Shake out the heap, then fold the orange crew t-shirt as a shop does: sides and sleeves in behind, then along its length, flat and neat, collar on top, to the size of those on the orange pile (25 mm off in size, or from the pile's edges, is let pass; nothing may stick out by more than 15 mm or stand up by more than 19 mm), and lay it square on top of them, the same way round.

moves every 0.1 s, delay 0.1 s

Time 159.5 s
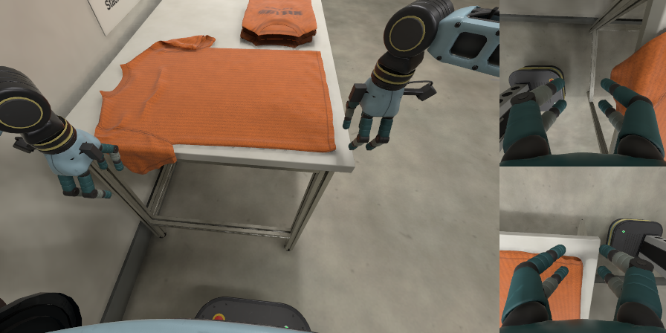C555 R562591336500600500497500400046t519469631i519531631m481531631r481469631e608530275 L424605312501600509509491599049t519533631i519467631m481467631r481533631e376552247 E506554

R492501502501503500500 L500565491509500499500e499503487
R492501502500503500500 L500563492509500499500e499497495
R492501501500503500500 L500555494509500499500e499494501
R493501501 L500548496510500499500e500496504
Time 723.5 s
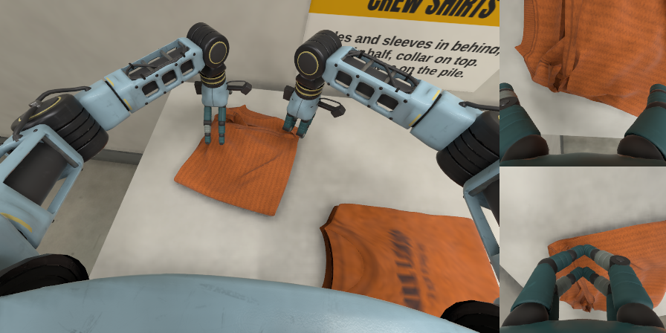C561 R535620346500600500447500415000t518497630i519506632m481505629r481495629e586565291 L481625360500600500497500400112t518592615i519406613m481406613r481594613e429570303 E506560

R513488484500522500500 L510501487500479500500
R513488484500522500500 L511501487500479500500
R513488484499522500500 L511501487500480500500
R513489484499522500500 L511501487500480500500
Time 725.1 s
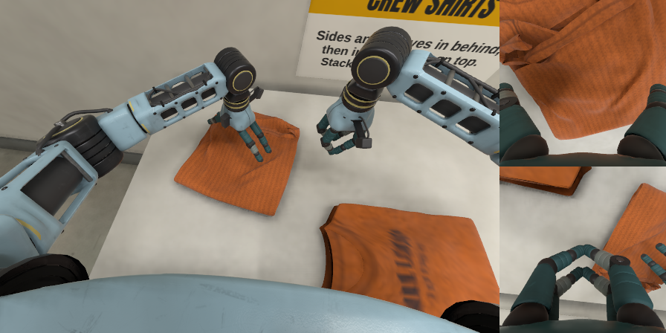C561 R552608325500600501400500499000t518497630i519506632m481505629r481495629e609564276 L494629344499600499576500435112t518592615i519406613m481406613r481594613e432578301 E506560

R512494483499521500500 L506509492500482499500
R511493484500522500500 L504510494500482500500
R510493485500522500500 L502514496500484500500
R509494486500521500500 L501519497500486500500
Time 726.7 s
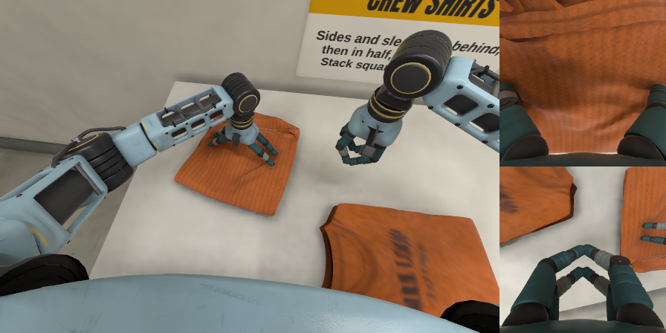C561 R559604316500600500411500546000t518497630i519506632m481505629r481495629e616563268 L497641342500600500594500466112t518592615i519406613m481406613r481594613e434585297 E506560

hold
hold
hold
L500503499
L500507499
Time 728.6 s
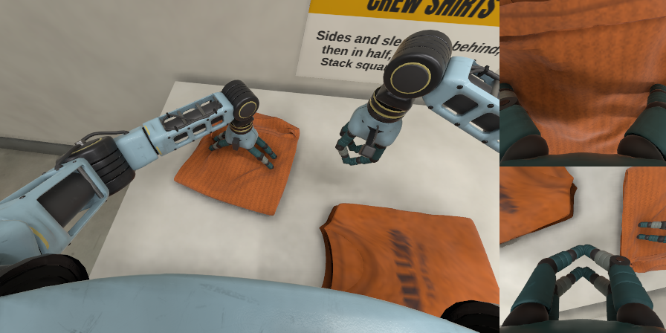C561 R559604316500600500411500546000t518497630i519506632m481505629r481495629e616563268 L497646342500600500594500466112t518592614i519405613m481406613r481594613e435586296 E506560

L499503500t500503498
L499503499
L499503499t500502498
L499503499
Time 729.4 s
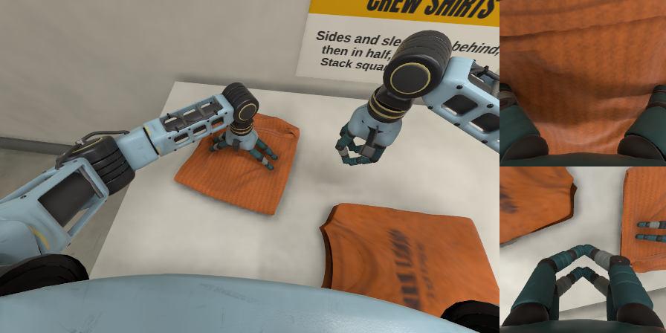C561 R559604316500600500411500546000t518497630i519506632m481505629r481495629e616563268 L497647342500600500594499466112t518595612i519405613m481405613r481595613e435586297 E506560

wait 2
Li500497497
hold
Li500496496
L499501500500501500500t499500500i500496496
L499501500500503500500i500495496
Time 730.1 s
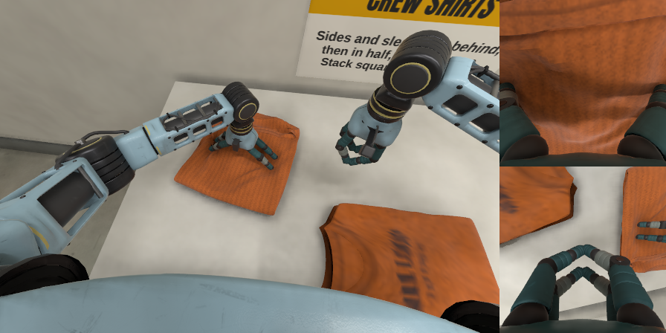C561 R559604316500600500411500546000t518497630i519506632m481505629r481495629e616563268 L496647342500600500594500466112t519595612i519408614m481405613r481595613e435586297 E506560

L499501499500506500500t499499500i500495495
L499501499500508500500t500499501
L498501498500511500500
L497501497500514500500t500502498i500501500
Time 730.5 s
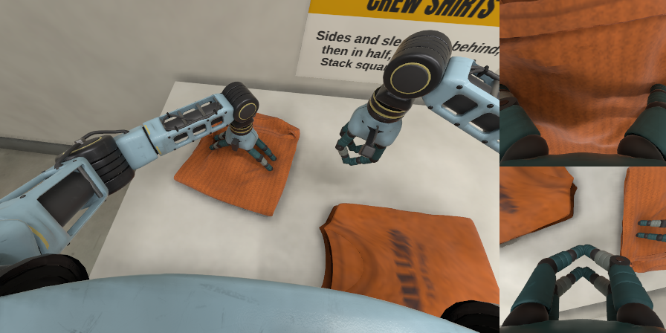C561 R559604316500600500411500546000t518497630i519506632m481505629r481495629e616563268 L496647342500600500592499460112t519593614i519402610m481405613r481594613e435586297 E506560

L497501497500517500500i500502501
L497500497501518500500i500502501
L498500496500519500500i500499498
L498501496500519500500t500502498
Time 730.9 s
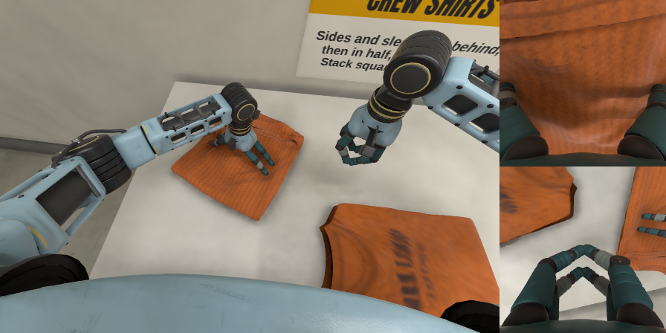C561 R559604316500600500411500546000t518497630i519506632m481505629r481495629e616563268 L496647342500600500583500445112t519593614i519408615m481405613r481594613e434586297 E506560

L497501496500519500500i500495495
L497501497500518500500
L497501497500518500500t500503498i500493494
L498501496500518500500i500494494
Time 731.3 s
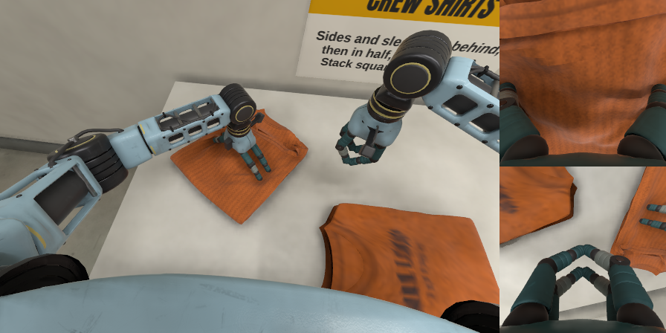C561 R559604316500600500411500546000t518497630i519506632m481505629r481495629e616563268 L495647341500600500570500429112t519594613i519408615m481406613r481594613e432585297 E506560

L498501496500518500500i500495495
L498500496500518500500
L497500496500516500500i500500499
L497500497500514500500t499499500i500501500
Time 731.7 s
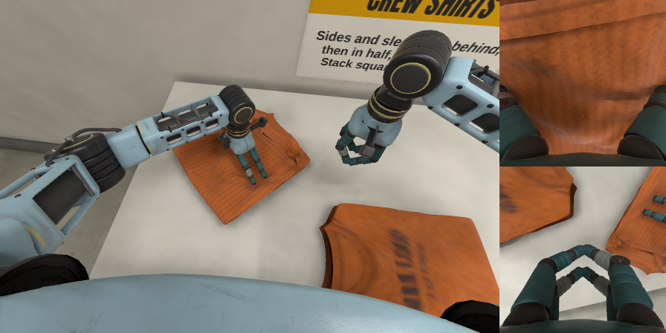C561 R559604316500600500411500546000t518497630i519506632m481505629r481495629e616563268 L495647340500600500555500416112t519596611i519402609m481405613r481595613e431585297 E506560

L498501497500511500500i500502501
Lt499499501i500498498
Li500496496
Lt500502498
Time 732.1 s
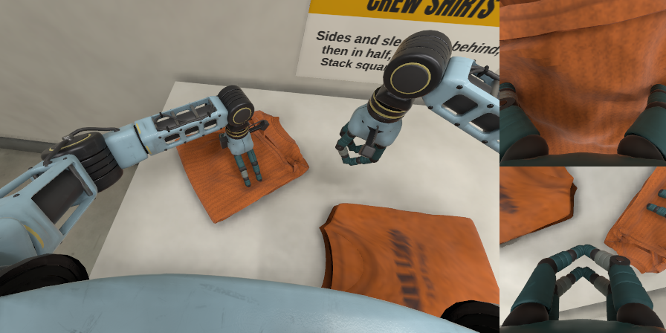C561 R559604316500600500411500546000t518497630i519506632m481505629r481495629e616563268 L494647339501600500545500411112t518594613i519407614m481405613r481594613e430584297 E506560

Li500497496
hold
Li500496496
Li500494494
hold
Lt501502498i500495495
L499500499500501501500i500495495
L499500499500503501500i500495495e500496502
L499500498501506501500t500502498
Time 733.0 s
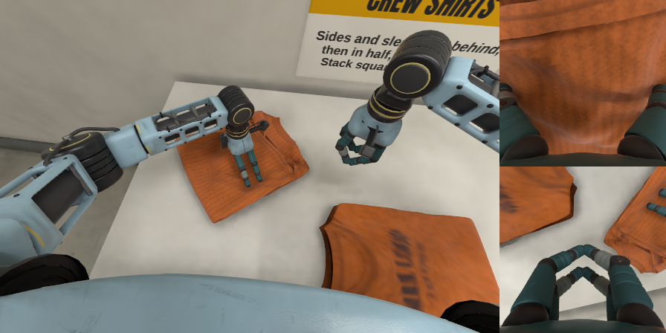C561 R559604316500600500411500546000t518497630i519506632m481505629r481495629e616563268 L494647339500600500545500411112t519594613i519405612m481405613r481594613e430584297 E506560

L498500497501510500500
L498500496501513500500
L497500495500516500500i500501500
L497501495500518500500i500501501
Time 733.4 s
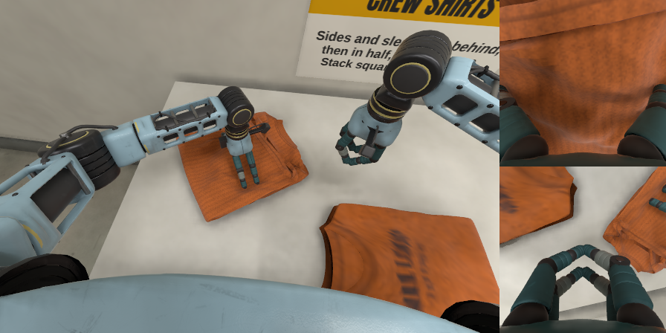C561 R559604316500600500411500546000t518497630i519506632m481505629r481495629e616563268 L494647339500600500535500406112t519595613i519402609m481405613r481594613e430583298 E506560

L497501495500519500500i500502502
L497501495500519500500
L497500494501519500500t499502498
L497500494501519500500
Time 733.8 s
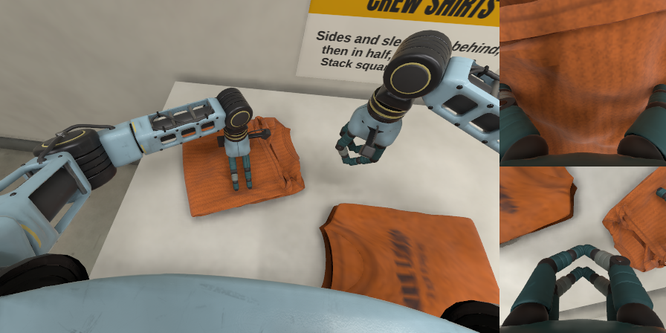C561 R559604316500600500411500546000t518497630i519506632m481505629r481495629e616563268 L493647337500600500515500401112t519595613i519404612m481405613r481594613e428583298 E506560

L497500493501519500500i500501501
L497500493500519500500t500501499
L497501493500519500500
L497501493500519500500i500502501
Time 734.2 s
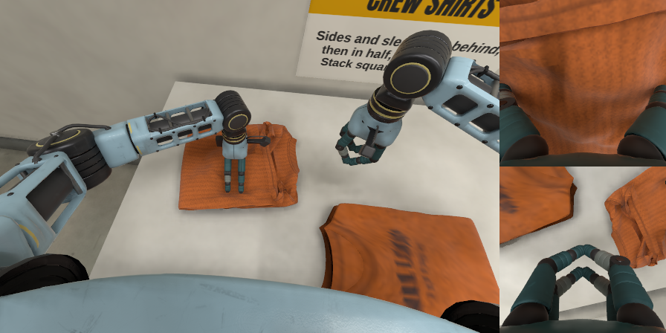C561 R559604316500600500411500546000t518497630i519506632m481505629r481495629e616563268 L492647335500600500494500400112t518596612i519405612m481405613r481595613e426582297 E506560

L497501492500519500500t500499500m500501501
L496500492500519500500i500501501
L496500491500519500500
L496501491500519500500i500498498e494495501
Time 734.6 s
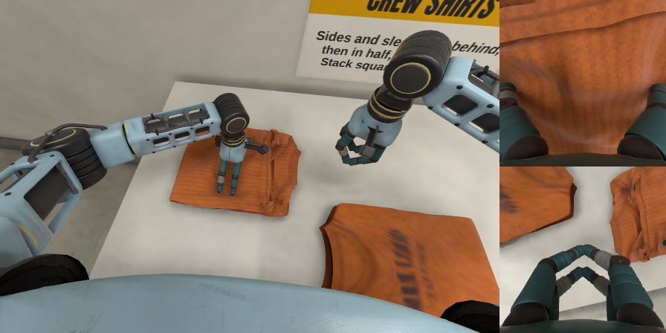C561 R559604316500600500411500546000t518497630i519506632m481505629r481495629e616563268 L491647333500600500473500404112t519591615i519407614m481406613r481594613e425581297 E506560

L497501490500519500500t500505495i500499499
L496501490501519500500t500506494i500499499
L496501490501519500500t500507494
L496501489501519500500t500507493
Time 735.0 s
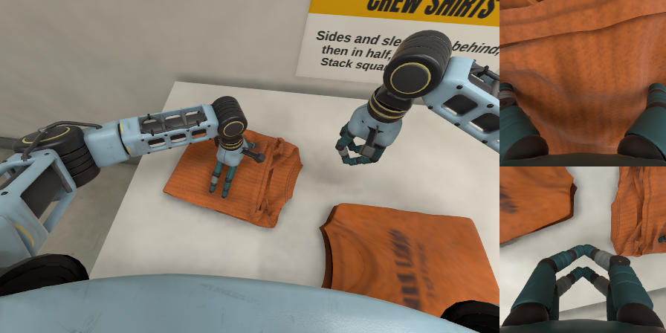C561 R559604316500600500411500546000t518497630i519506632m481505629r481495629e616563268 L490647330500600500453500412112t519591615i519406613m481406613r481594613e423580297 E506560

L496501489500519500500t499506494
L496501488500519500500i500499499
L496501488500519500500m500500499
L497501487500519500500
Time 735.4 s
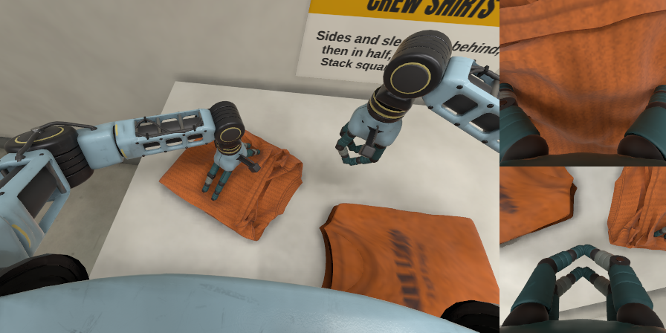C561 R559604316500600500411500546000t518497630i519506632m481505629r481495629e616563268 L489647327500600500436500424112t518596611i519406613m481406613r481594613e420579297 E506560

L496500487500519500500t500501499i500499499
L496500486500519500500
L496501485500519500500t501497503m500495496
L496501485500519500500m500494495
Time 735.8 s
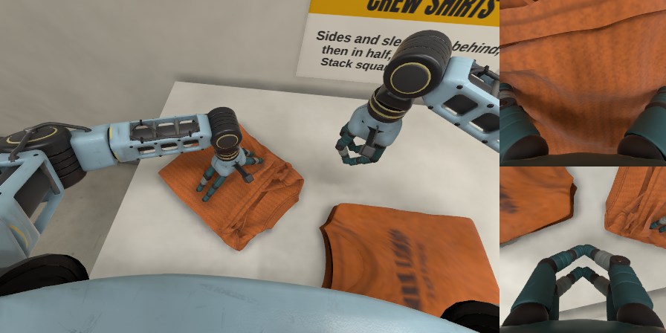C561 R559604316500600500411500546000t518497630i519506632m481505629r481495629e616563268 L488647323500600501421501439112t518598609i519406613m481410616r481594613e418579296 E506560

L496501485499519500500t500497503
L496500484499519500500i500499499m500498498
L496501483500519500500m500501501
L495500483500519500500
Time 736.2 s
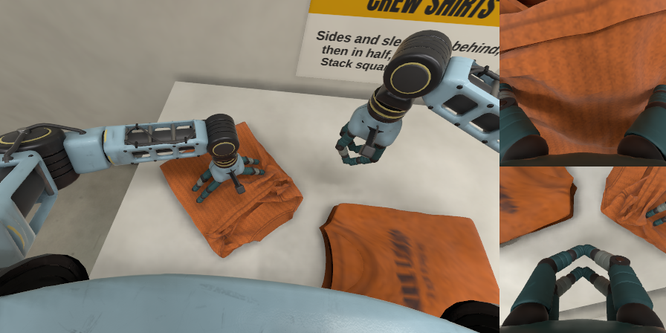C561 R559604316500600500411500546000t518497630i519506632m481505629r481495629e616563268 L487647318500600500410500457112t518595612i519405612m481404611r481594613e416578295 E506560

L495500482500518500500t500499501
L495500482500518500500
L495501481500519500500m500501501e493495499
L495501480500519499500t500499501
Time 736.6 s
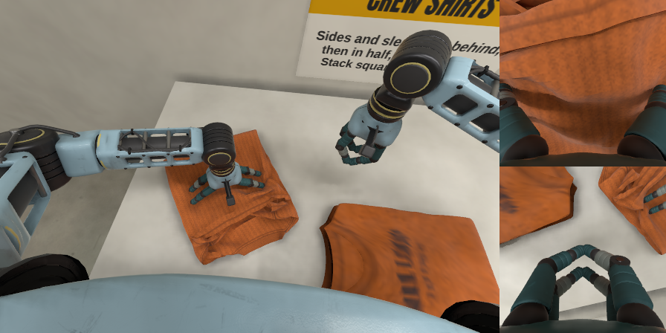C561 R559604316500600500411500546000t518497630i519506632m481505629r481495629e616563268 L486647313500600501403500477112t518595613i519405612m481404612r481594613e413577294 E506560

L495501479499519500500m500501501
L496500479499518500500
L495500479499517500500t500499501m500502502
L496500481500516499500
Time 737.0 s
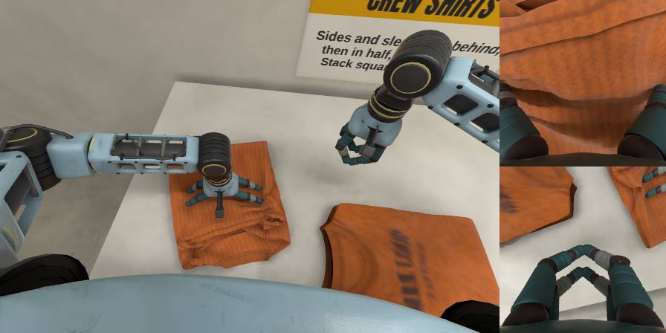C561 R559604316500600500411500546000t518497630i519506632m481505629r481495629e616563268 L485647306500600500400500498112t518594613i519405612m481405612r481594613e411576294 E506560

L496501484500513499500
L497501487500510500500
Li500501500
hold
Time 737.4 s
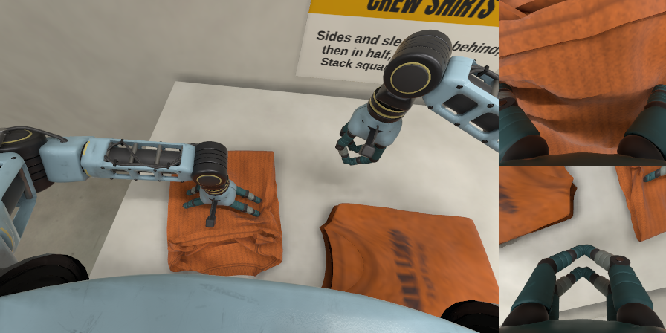C561 R559604316500600500411500546000t518497630i519506632m481505629r481495629e616563268 L484647302500600500401500512112t518594613i519405612m481406613r481594613e409575293 E506560

hold
Li500497497m500501500
Lt501499500r500501499
Li500495496
Li500495496
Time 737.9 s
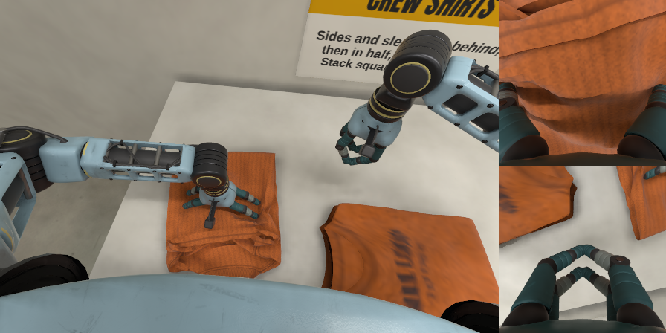C561 R559604316500600500411500546000t518497630i519506632m481505629r481495629e616563268 L484647301500600500401500513112t519593614i519408615m481408615r481595613e409575293 E506560

Lt500502498m500497497
Lm500496496
Lt500504496m500495495
L500501498500501499500
L500502498500503499500t500504496i500501501m500494495
L500502498500506499500t499505495m500494494
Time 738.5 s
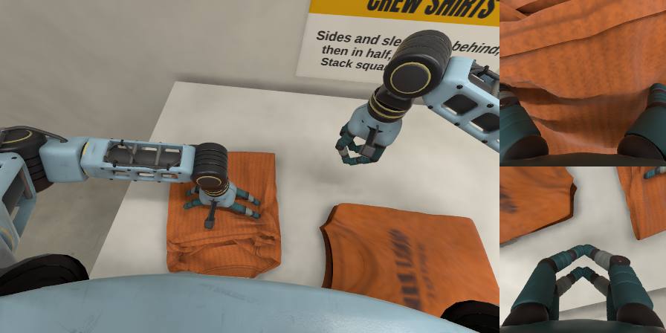C561 R559604317500600500411500546000t518497630i519506632m481505629r481495629e616563268 L483647301500600500401500514112t519592615i519403611m481408615r481595612e409575293 E506560

L500501498500508500500i500502501m500495495
L500501499500510500500t499505495
L500501500500511499500i500502501m500501501
L500501500500509499500t500505495m500503503r500500501
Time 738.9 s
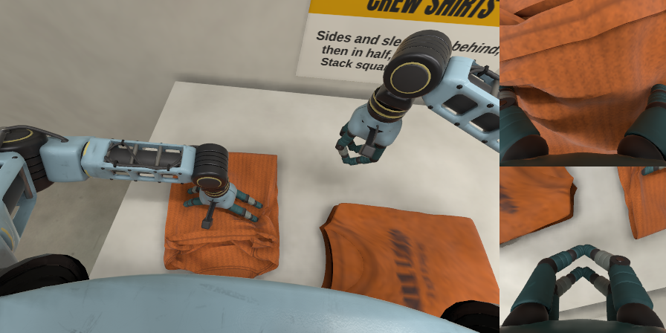C561 R559604317500600500411500546000t518497630i519506632m481505629r481495629e616563268 L484647301500600500403500523112t518593614i519407614m481402609r481595612e409575293 E506560

L499501500500507499500m500503503
L499501499500504500500i500497496m500503502
Li500496496m500502502
L499498499i500495495r500498502
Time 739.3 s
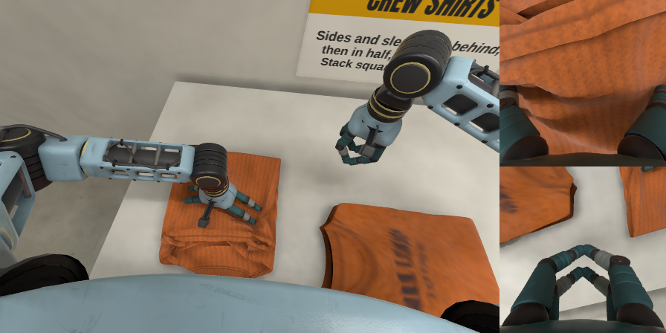C561 R559604317500600500411500546000t518497630i519506632m481505629r481495629e616563268 L484647301501600500404501530112t519595612i519410616m481406613r481596611e409575293 E506560

L499494499i500494494
L500486499i500494494r500497502
L500478499i500493493
L500470499t500499500i500494495m500500499r500499500
